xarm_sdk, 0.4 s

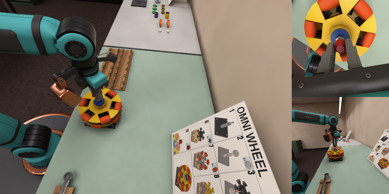R 425 73 145, 0 0 -100, 77 -64 0, 20. Camera 590 -260 581, 3 60 -80, 100 2 5
arm.set_servo_cartesian([425.1, 72.8, 144.8, -179.8, 0.0, 50.1])
arm.set_gripper_position(158)

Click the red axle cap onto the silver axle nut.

arm.set_servo_cartesian([424.6, 72.4, 125.9, -179.9, 0.0, 50.1])
arm.set_gripper_position(0)
